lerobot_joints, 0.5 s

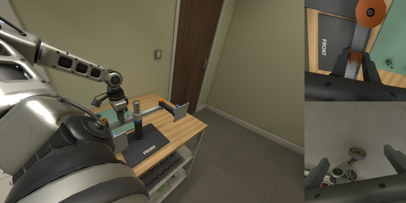R joints 91 134 -124 121 -110 62 -128, 100 -499 788, 0 0 -100, -87 -50 0, 110. L joints 37 135 -61 127 113 -59 -5, 190 483 969, 1 0 -100, 0 100 0, 28. Torso joints 398. Base. Head 55 30. Camera 92 74 1296, 50 71 -50, 82 -57 0
{"right_j1.pos": 90.7, "right_j2.pos": 134.2, "right_j3.pos": -124.4, "right_j4.pos": 121.5, "right_j5.pos": -109.9, "right_j6.pos": 62.0, "right_j7.pos": -127.6, "right_grip.pos": 100, "left_j1.pos": 36.8, "left_j2.pos": 135.5, "left_j3.pos": -61.3, "left_j4.pos": 127.3, "left_j5.pos": 112.7, "left_j6.pos": -58.7, "left_j7.pos": -4.8, "left_grip.pos": 25, "t1.pos": 397.8, "forward.pos": 0.0, "left.pos": 0.0, "turn_left.pos": 0.0, "pan.pos": 55.0, "tilt.pos": 29.9}

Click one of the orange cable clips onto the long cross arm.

{"right_j1.pos": 90.6, "right_j2.pos": 134.2, "right_j3.pos": -124.3, "right_j4.pos": 121.7, "right_j5.pos": -110.0, "right_j6.pos": 62.1, "right_j7.pos": -127.4, "right_grip.pos": 100, "left_j1.pos": 36.0, "left_j2.pos": 134.0, "left_j3.pos": -62.9, "left_j4.pos": 127.2, "left_j5.pos": 110.8, "left_j6.pos": -56.8, "left_j7.pos": -3.9, "left_grip.pos": 0, "t1.pos": 397.7, "forward.pos": -0.2, "left.pos": 0.0, "turn_left.pos": 0.0, "pan.pos": 55.0, "tilt.pos": 29.9}
